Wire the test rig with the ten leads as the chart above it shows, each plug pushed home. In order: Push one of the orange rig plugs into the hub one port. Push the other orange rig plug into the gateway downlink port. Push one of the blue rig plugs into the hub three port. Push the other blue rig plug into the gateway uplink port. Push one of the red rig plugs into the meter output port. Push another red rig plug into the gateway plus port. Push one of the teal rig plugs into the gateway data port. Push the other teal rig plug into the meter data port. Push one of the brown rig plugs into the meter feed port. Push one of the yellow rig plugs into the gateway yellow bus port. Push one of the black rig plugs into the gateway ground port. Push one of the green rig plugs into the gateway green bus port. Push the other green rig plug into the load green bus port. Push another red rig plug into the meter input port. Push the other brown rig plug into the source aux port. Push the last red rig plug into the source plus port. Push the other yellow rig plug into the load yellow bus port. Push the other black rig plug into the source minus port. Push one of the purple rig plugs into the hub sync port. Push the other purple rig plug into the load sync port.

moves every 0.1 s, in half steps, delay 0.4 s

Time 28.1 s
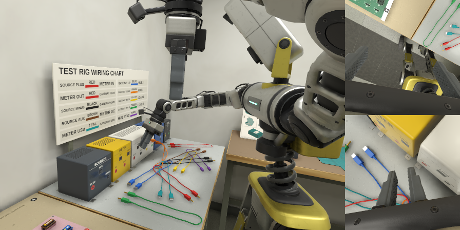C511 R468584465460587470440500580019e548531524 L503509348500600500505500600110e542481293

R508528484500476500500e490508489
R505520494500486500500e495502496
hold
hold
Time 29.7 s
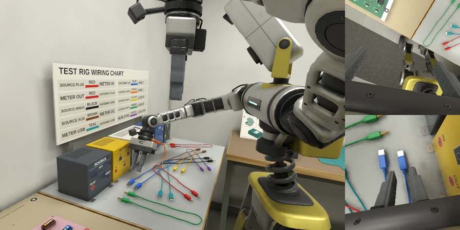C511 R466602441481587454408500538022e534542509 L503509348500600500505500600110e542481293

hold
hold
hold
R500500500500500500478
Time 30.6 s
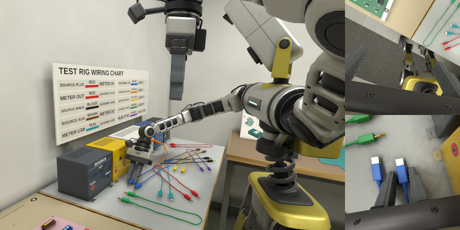C511 R465611437481587454407500538014e531546504 L503509348500600500505500600110e542481293

R500436500
R500416500e495460515
R505412513500502500500e503456526
R519424535500506500500e522462539
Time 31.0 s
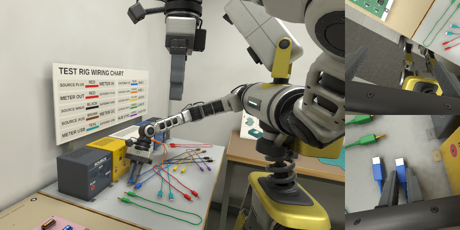C511 R465608437481587454408500538014e531546504 L503509348500600500505500600110e542481293

R532448559498516499500e547472555
R542476581498532499500e569474565
R545498594500544500500
R547504597501546498500
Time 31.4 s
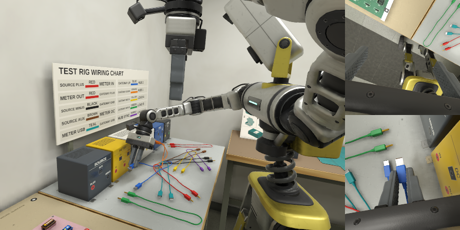C511 R465591439480587454408499539014e531538509 L503509348500600500505500600110e542481293

R548504595501546498500
R548502595500546500500
R548502595500546500500
R549502598500546500500
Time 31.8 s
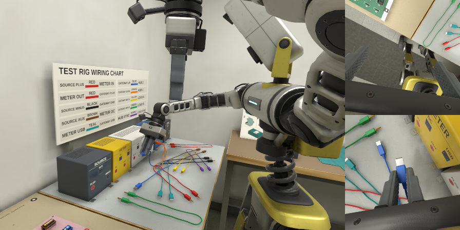C511 R476587460468587462424500565014e550531525 L503509348500600500505500600110e542481293

R549502598500546500500
R549502598500546500500
R549502598500548500500
R551502599501548498500
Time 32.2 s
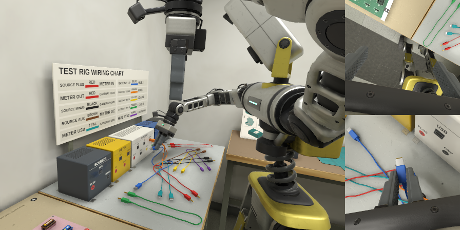C511 R486587481456587476451500587014e570525533 L503509348500600500505500600110e542481293

R551502599501546498500
R551502599500546500500
R553502600500546500500e560468490
R554502598500546500500
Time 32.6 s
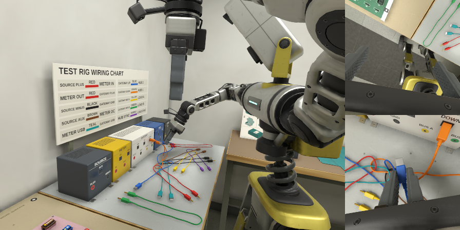C511 R496587500451586490480500598014e583518534 L503509348500600500505500600110e542481293

R540506598500540500500
R522518599501526498500
R490528588501514498500
R452540566
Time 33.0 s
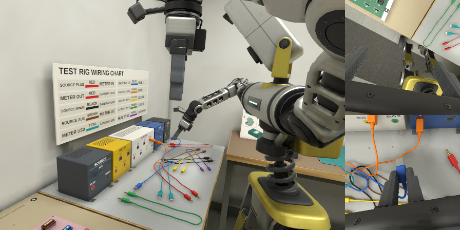C511 R507588521451587508515500599014e596509533 L503509348500600500505500600110e542481293

R429544544
R431538530
R445528518
R462520511
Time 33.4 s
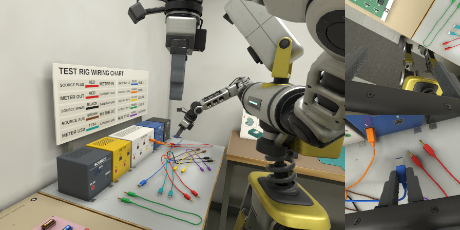C511 R509592541453587516533500595014e599507532 L504509348500600500505500600110e542481293

R477512507
R490504502499500502500
R498500499
hold
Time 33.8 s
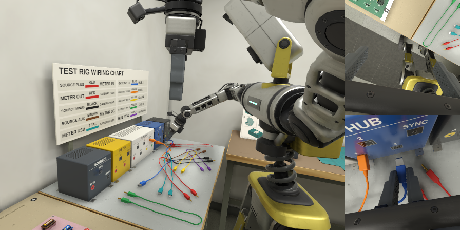C511 R496600547453587516532500595014e585517534 L503509348500600500505500600110e542481293

hold
hold
hold
hold
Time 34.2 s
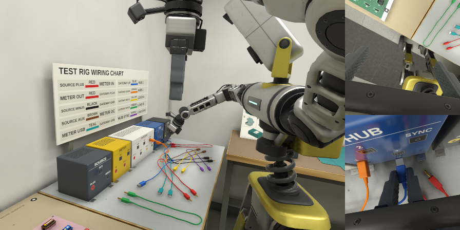C511 R494601548453587516532500595014e583519534 L503509348500600500505500600110e542481293

hold
hold
R496500503499500497500
R492500503500500496500
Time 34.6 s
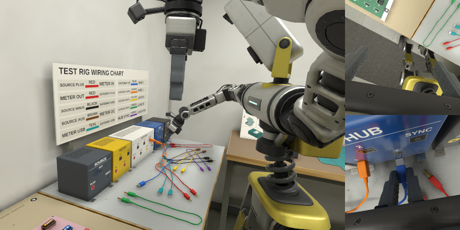C511 R494601548453587516532500595014e583519534 L503509348500600500505500600110e542481293

R485500504500500496500
R481500507
R479500508
R476502509
R472502509
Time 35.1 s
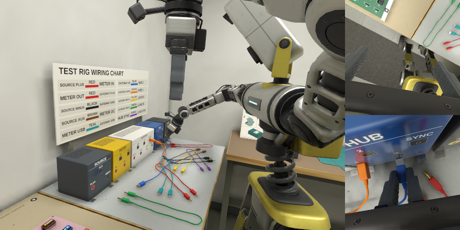C511 R493601548455588516532500595014e582519534 L503509348500600500505500600110e542481293

R469502510
R474502508
R477500507
R488500503
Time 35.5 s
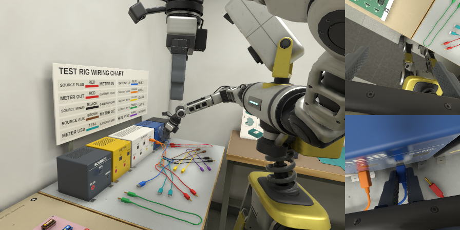C511 R489601549456589515532500595014e578521534 L504509348500600500506500600110e542481293

R498500499
R501500498
hold
hold
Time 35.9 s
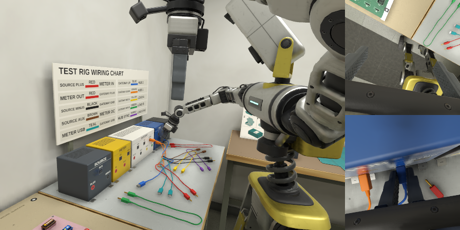C511 R489601549457589515533499594014e577522534 L504509348500600500506500600110e542481293

R501498498499498502510
R501498498499498502505
R500500500
hold
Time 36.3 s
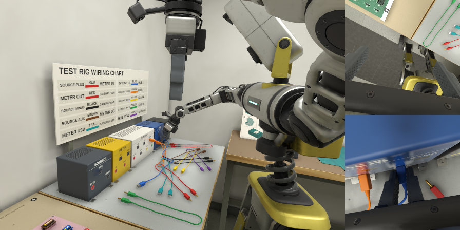C511 R489601549456588516533499594014e578522534 L503509348500600500505500600110e542481293

R502498501
R507476499
R511450494
R517426488
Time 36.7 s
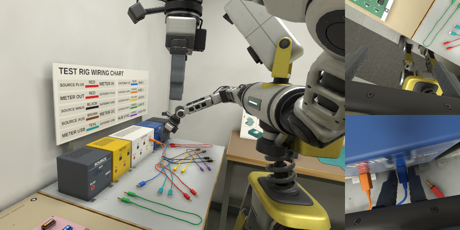C511 R489601549455588515532500595019e578521534 L503509348500600500505500600110e542481293

R517418477500498500500
R506438439500488500500
R493468397500476500500
R482490377500464500500
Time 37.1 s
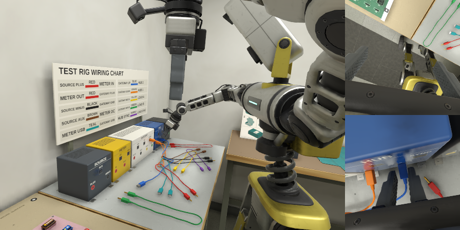C511 R490594548455588515532500595019e581519534 L503509348500600500505500600110e542481293

R479502371500458500500
R480504369500454500500
R481504370499454502500
R481504370499454502500
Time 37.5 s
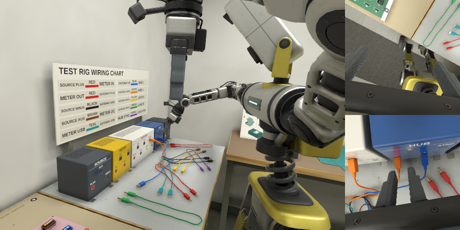C511 R491582532453588510520500598019e587515534 L503509348500600500505500600110e542481293

R481504370499454502500e445526494
R483504371498454499500e436524490
R483504371498456499500
R483504371499456502500
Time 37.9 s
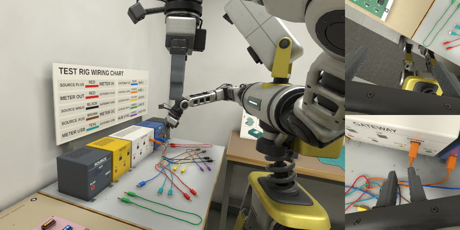C511 R487583504452587494486500599019e580519534 L503509348500600500505500600110e542481293

R484504373499456502500
R487506377497456501500
R489510387497458501500
R496524410499466502500e442522464
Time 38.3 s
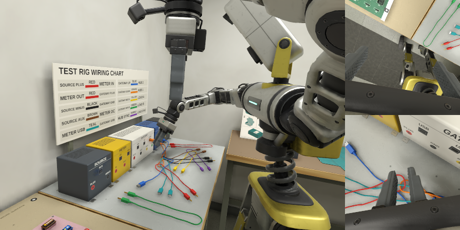C511 R483584476457587477453500588019e566525532 L503509348500600500505500600110e542481293

R503534433500472500500
R507536461500480500500
R508530484498486499500
R505518498
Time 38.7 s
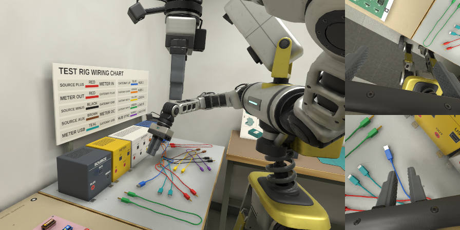C511 R480586450465586464428500569019e549533524 L503509348500600500505500600110e542481293

hold
hold
R500500500
R499502497500500500503
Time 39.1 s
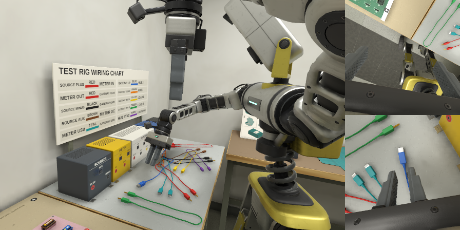C511 R482593442471586459419501558019e544536520 L503509348500600500505500600110e542481293

R493520490502500501500
R486538482502502501500
R482552476
R481556475
R484550477
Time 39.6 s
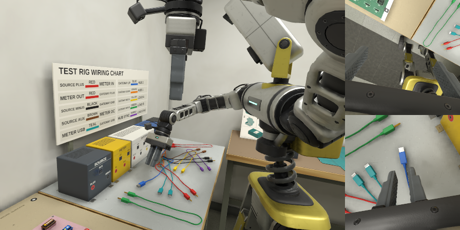C511 R481594442471586459419500558022e544537520 L503509348500600500505500600110e542481293

R486538482
R491528487
R493518492
R495510496
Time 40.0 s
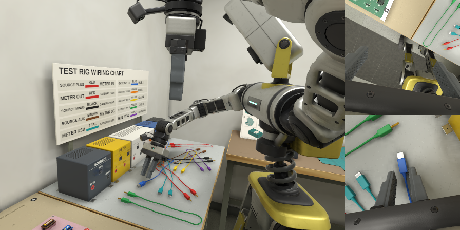C511 R478605437471587460419500559022e540542514 L503509348500600500505500600110e542481293

hold
hold
R502500501500502500478
hold
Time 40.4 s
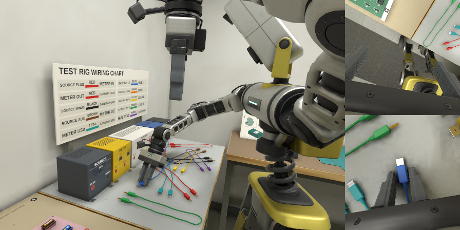C511 R476610434470587460419500559022e537546511 L503509348500600500505500600110e542481293

hold
hold
R500496500
R497476501500512500500
R496452503500526500500
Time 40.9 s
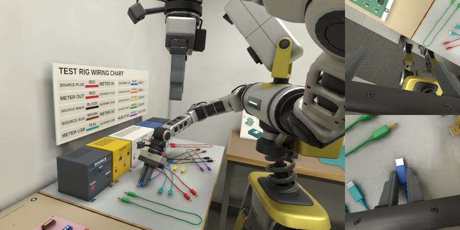C511 R476611435470587460420500560014e537546510 L503509348500600500505500600110e542481293

R497430505500538500500
R500418513500546500500e499474513
R512424536500552500500e511472523
R526438563500556500500e529474533
